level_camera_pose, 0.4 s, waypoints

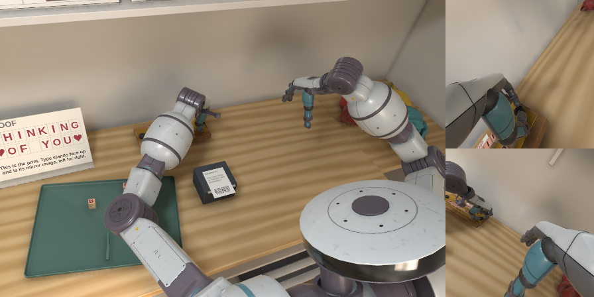R 356 772 950, 0 100 0, -39 0 92, 119, tips 21 -14 152, 30 130 154, 6 130 155. L 29 989 1070, 1 100 7, -18 7 -98, 8, tips 30 -37 133, 27 -76 136, 9 -56 79. Base. Camera 1018, 9 72 69, 99 -12 0
R589693487500600500461500592119t500500500i500500500m500500500 L507747517501600507482507402008t500500500i500500500m500500500 B500500500

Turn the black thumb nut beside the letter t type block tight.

L507748517502600507480507402009t500501500i500499500
